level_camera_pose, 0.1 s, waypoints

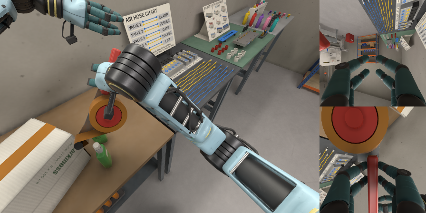R -149 264 328, -49 58 65, -84 -52 -18, 15, tips 19 -16 131, 19 16 130, -19 16 131, -19 -15 130. L -133 164 476, 83 42 37, -41 0 91, 14, tips 18 15 131, 19 -16 131, -19 -15 131, -19 15 131. Base. Head 0 49. Camera 648, 0 75 66, 100 0 0
R463566332451558565416448482015t500500500i500500500m500500500r500500500 L467541369583542537459500591014t500500500i500500500m500500500r500500500 B500500500 E500500

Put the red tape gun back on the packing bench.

R468573338456570556428435524000t500521491i501468482m501469484r501532480 Lt501500500i500499500 E495499
